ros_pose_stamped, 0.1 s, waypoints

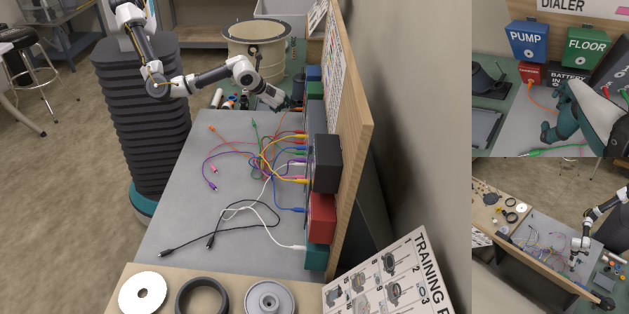R 533 -391 905, 11 49 -86, 91 -41 -12, 37, tips 15 11 112, 15 83 114, 7 43 74, -10 41 66, -21 39 60. Base. Camera 306 -1494 1583, 4 77 -64, 99 -10 -5
pose: {position: {x: 0.5333, y: -0.3912, z: 0.9049}, orientation: {x: -0.819, y: -0.511, z: -0.183, w: 0.187}}
gripper: {position: 0.0368}
thumb: {thumb_x: 0.0147, thumb_y: 0.0110, thumb_z: 0.1124}
index: {index_x: 0.0152, index_y: 0.0826, index_z: 0.1136}
middle: {middle_x: 0.0066, middle_y: 0.0429, middle_z: 0.0737}
ring: {ring_x: -0.0098, ring_y: 0.0406, ring_z: 0.0655}
little: {little_x: -0.0214, little_y: 0.0388, little_z: 0.0596}
base: {forward: 0.0000, left: 0.0000, turn_left: 0.000}

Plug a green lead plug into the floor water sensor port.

pose: {position: {x: 0.4927, y: -0.3915, z: 0.8903}, orientation: {x: -0.749, y: -0.606, z: -0.188, w: 0.192}}
gripper: {position: 0.0362}
thumb: {thumb_x: 0.0146, thumb_y: 0.0101, thumb_z: 0.1124}
index: {index_x: 0.0152, index_y: 0.0827, index_z: 0.1136}
middle: {middle_x: 0.0066, middle_y: 0.0430, middle_z: 0.0738}
ring: {ring_x: -0.0098, ring_y: 0.0409, ring_z: 0.0655}
little: {little_x: -0.0207, little_y: 0.0386, little_z: 0.0593}
base: {forward: -0.0003, left: 0.0002, turn_left: 0.000}
